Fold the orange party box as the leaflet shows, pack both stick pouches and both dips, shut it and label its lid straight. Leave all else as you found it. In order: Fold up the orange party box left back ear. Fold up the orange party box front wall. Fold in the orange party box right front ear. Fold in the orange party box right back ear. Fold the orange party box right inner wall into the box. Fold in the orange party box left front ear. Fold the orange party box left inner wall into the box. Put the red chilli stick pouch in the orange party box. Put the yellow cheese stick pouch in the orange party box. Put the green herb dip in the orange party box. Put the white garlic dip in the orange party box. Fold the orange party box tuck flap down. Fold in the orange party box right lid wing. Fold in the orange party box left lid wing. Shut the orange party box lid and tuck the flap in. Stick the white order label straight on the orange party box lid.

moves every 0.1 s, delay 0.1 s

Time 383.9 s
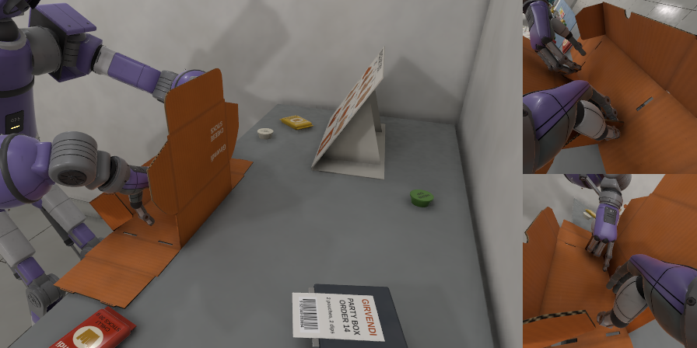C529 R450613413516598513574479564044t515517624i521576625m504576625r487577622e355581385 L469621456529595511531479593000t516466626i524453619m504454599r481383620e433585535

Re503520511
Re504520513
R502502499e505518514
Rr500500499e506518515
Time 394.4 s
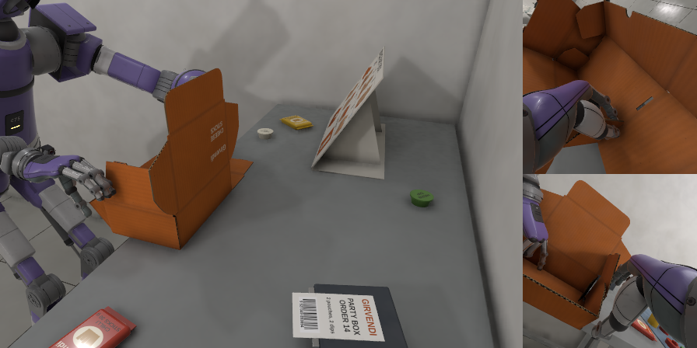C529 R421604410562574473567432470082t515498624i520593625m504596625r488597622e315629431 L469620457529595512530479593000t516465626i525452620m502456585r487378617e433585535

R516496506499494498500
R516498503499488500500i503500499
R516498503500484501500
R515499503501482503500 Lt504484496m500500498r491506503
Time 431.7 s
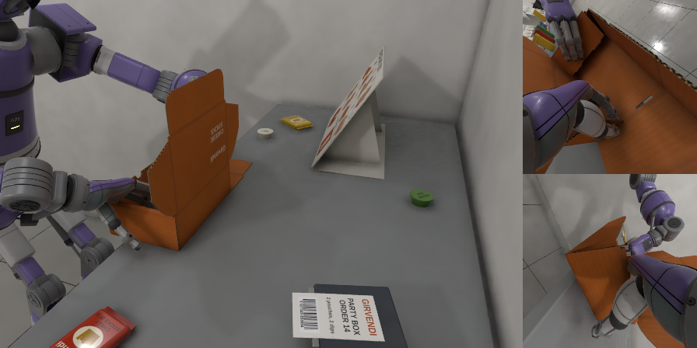C529 R446613401567573492524488596081t515499625i521595625m504594625r488595622e341599390 L469620456529595513530478593000t517463626i525451620m502456582r477386620e433584534

R503507501501499500500t500503500r500497500
R503507501t499503500
R503507501t500509501i500493501m500497500r500496500
R503507500t501525499i500484501m500493499
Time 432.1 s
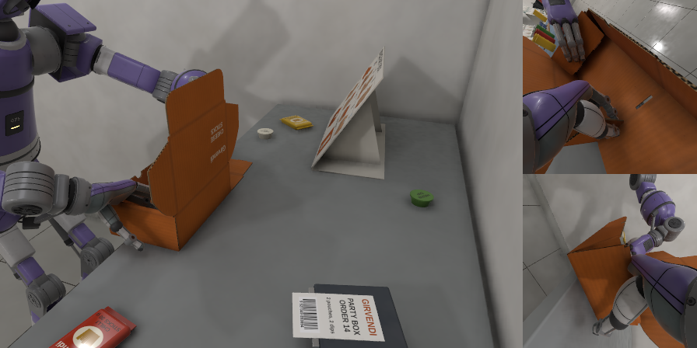C529 R446615401568573493523487596075t515503625i521596625m504590625r488590622e341599390 L469620456529595513530478593000t517463626i525451620m502456582r477386620e433584534

R502507500500499500500t502539494i499475500m500488499
R502509500
R502510499t499480500i500505499m500506501r500503500
R502510499t499468502i501511499m500510501
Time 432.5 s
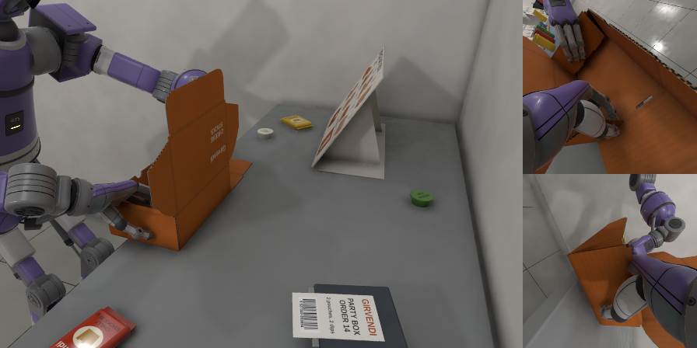C529 R446615402567574494523487597033t516532623i521580626m504579624r488587622e342599391 L469620456529595513530478593000t517463626i525451620m502456582r477385620e433584534

Rt499464500i501512498
Rt500487499i501507499
Rt500500499i500501500
Ri500498501
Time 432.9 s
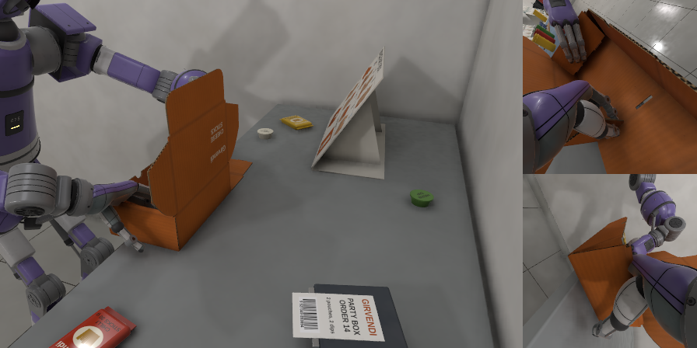C529 R446616402567574494523487596076t515500624i521593625m504589625r488590622e342599390 L469620456529595513530478593000t517463626i525451620m502456582r477386620e433584534

hold
hold
Rt500500501i500498500
L501518505
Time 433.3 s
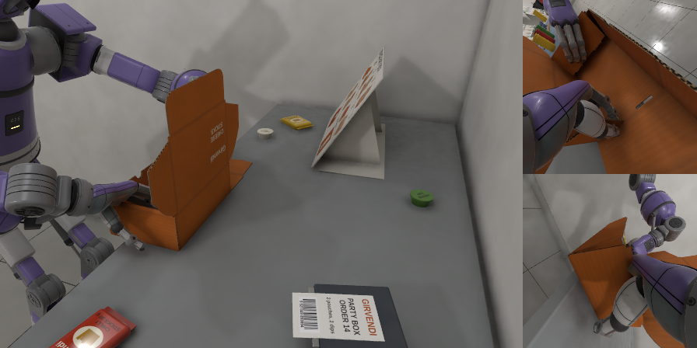C529 R446616402567574494523487596071t515504624i521591626m504589625r488590622e342599390 L469620456529595513530478593000t517463626i525451620m502456582r477385620e433584534

L501514504
L501510504
Ri499499500
hold
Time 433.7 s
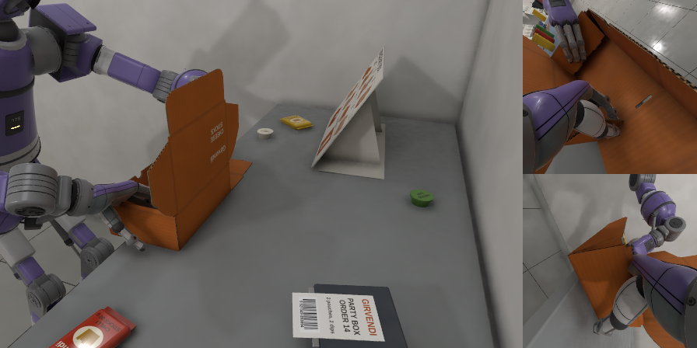C529 R446616402567574495523487596071t515504625i521590625m504589625r488590622e342599390 L469620457528595513531478593000t517463626i525451620m502456582r477385620e433584534

Lm500500499r509496499
Lt505485496m500500497r511494498
R502510499i500499500 Lr511493497
R503514500 L500508502t506485496m499500497r512496498
R503517501 L500507501r507500500
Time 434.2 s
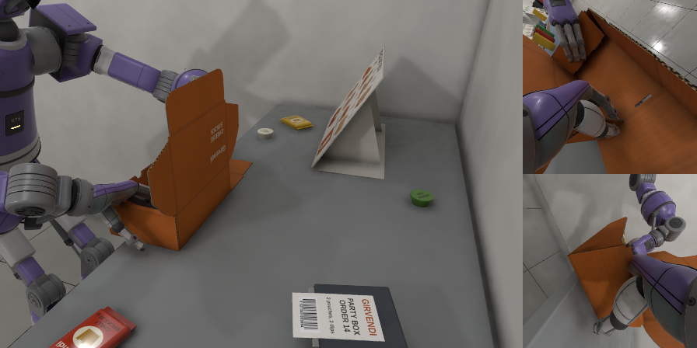C529 R446616402567574495523487596071t515504625i520589625m504589625r488590622e342599391 L469620457528595513530478593000t518462626i526450620m502456579r485378617e433584535

Ri501500500 L500506501r501505502
R502517500 L500505501
hold
R502517499
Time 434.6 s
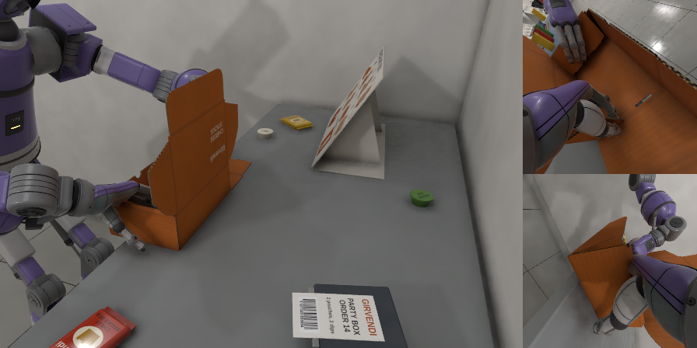C529 R446616403566575495523486596071t515504625i521589625m504589625r488590622e342599391 L469620457528595514531478593000t519462626i526450621m501455578r488378617e433584534

hold
L501505500
hold
hold
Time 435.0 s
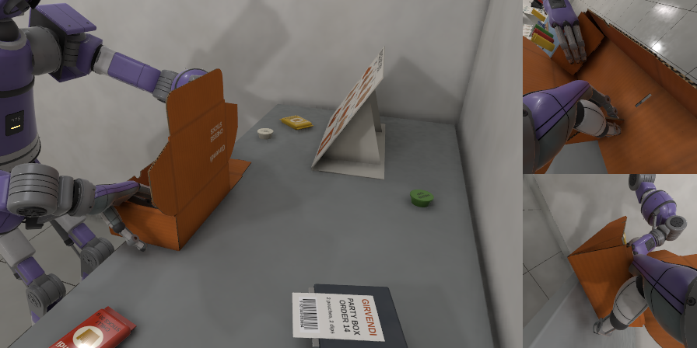C529 R446616403566575495523486596071t515504625i521589625m504589625r488590622e343599391 L469620457528595514531477592000t520462626i526449621m501455578r488379617e433584534

hold
Ri500498500m500498500r500499500 L501504501
Rt500505500i500492500m500493500r500493500
R503517499t500510500i500488500m500488500r500488500
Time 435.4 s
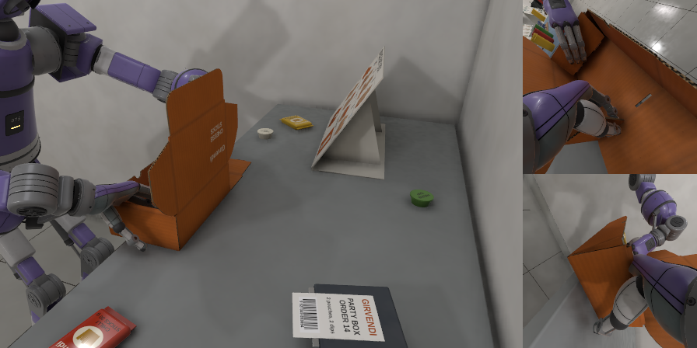C529 R446616403566575495523486596070t515504625i521589625m504589625r488590622e343599391 L469620457528595514531477592000t520462626i526449621m501455578r487379617e433584535

Ri499500500m500488500r500488500 L502505500
Rt500509500i500504500m500489500r500488500
Rt500509500m500494500r500495500
Rt500502500i500499500m500499500r500499500 L502504500
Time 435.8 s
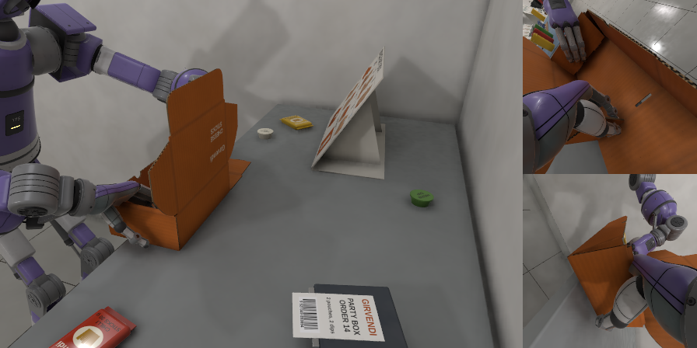C529 R447616403566575495523486596053t515513625i521586625m504577626r488577622e343599391 L469620457528595514531477592000t520462626i526449621m501455578r487379617e433584534

Rt501510498i500490499m500496498r500501500
Rt502524494i499481498m500492497
R502516499t504538486i499474496m500487496
Rt503531488
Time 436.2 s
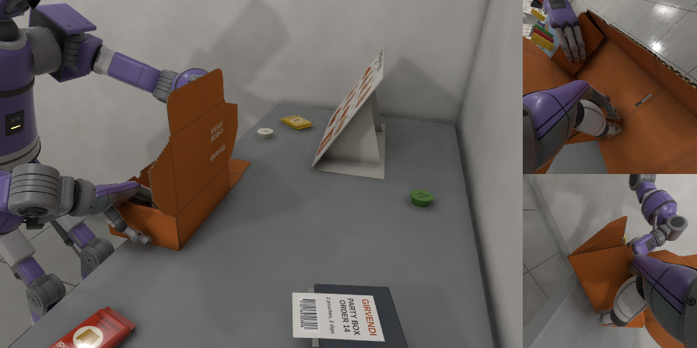C529 R447616403566575495523486596036t516525623i521578625m504574625r488575622e343599391 L469620457528595514531477592000t520462626i526449621m501455578r487379617e433584534

Rt503528489i500480496m500486497r500497500
Rt502520493i500486497m500489498r500492500
Rt501513496i500491498m500492499r500491500
R502516499t501507498i500496499m500495499
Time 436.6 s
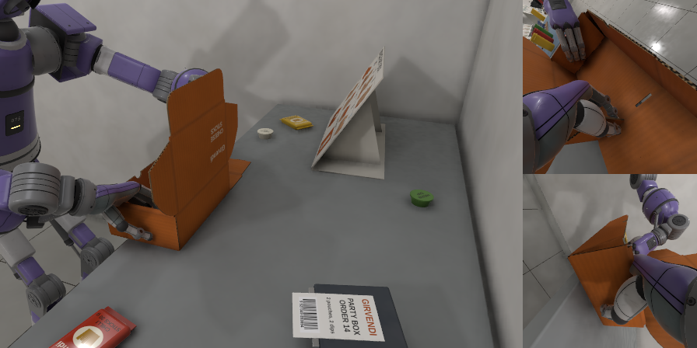C529 R447617403565576494524487596022t516531622i521570625m504566624r488572622e343599391 L469620457528595514531477592000t520462626i526449621m501455578r487379617e433584534

Rt500502500i500499500m500496500
R502516499t500499500i499500500m500497500
Rt500498501i500501500m500498500
R502517499t500497501i500501500
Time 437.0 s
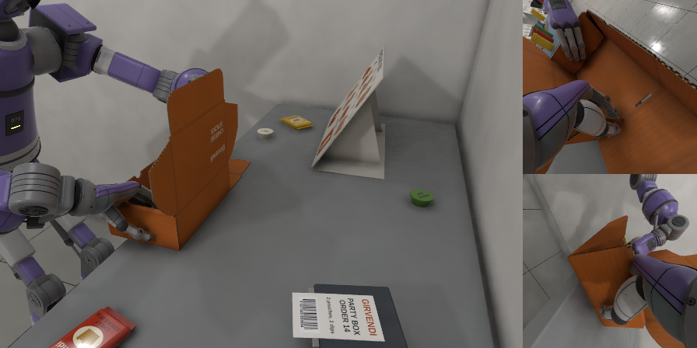C529 R447617403566575495523487596027t515527623i521572625m504567625r488566622e343599391 L469620457528595514531477592000t520462626i526449621m501455578r487379617e433584534

R502517499499500497500t500497501i501502500
R502517499t500497500
Rt500497500m501499500
R502517499i500498500m501505500r500506500
Rt500498501m501506500
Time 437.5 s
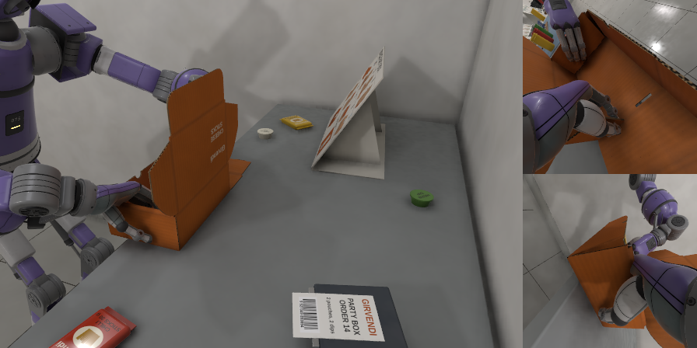C529 R447617403565575495523486596032t515524624i521573625m504567625r488566622e343599391 L469620457528595514531477592000t520462626i526449621m501455578r487379617e433584534

hold
Rm500502500
Rm499500500
R502502499500500500500m499499500
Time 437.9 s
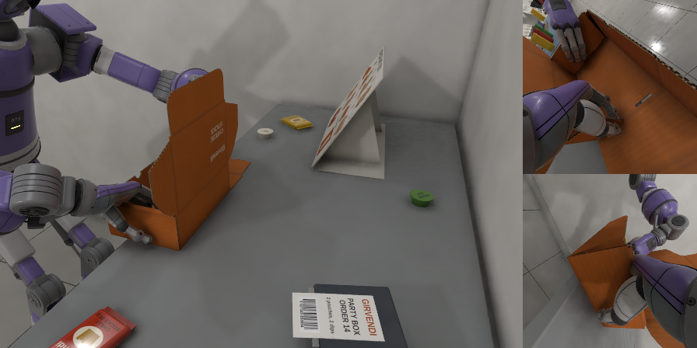C529 R447617403565576495524486596035t515522625i521572625m504573625r488572622e343599391 L469620457528595514531477592000t520462626i526449621m501455578r487379617e433584534

Ri500498501m500499500
hold
R500502499 Lr490505503
Lt505485496r489507504
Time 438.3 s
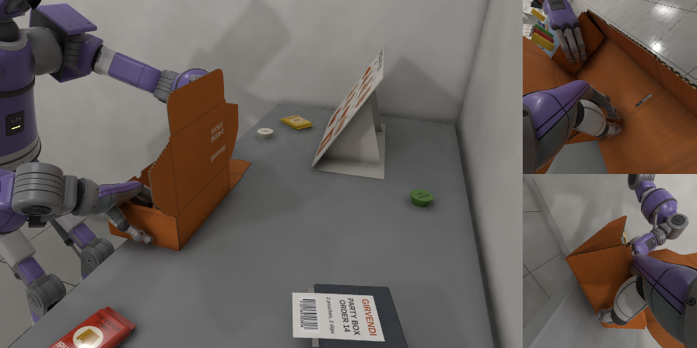C529 R447617403564577495524486596035t515522625i521572626m504572625r488572622e344599391 L469620457528595514531477592000t520462626i526449621m501455578r488379617e433584534

Lr489509505
R500507499499500497500i499497499 Lr492508503
R500511499498500494500 Lr498504501
R500511498 Lm500500498r504495497
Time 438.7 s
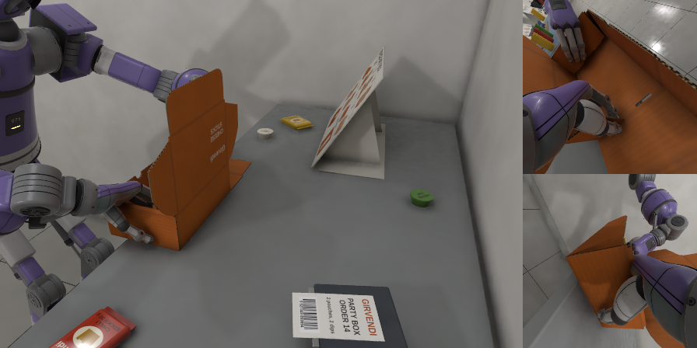C529 R447616403567574494523486596034t515522625i521571626m504572625r488572622e342600391 L469620457528595514531477592000t522461626i527448621m501455578r474389622e433584534

R500512498498500498500i500498499
hold
Ri500499499 Lt504485496r504498499
R500512499499499497500 L501504500
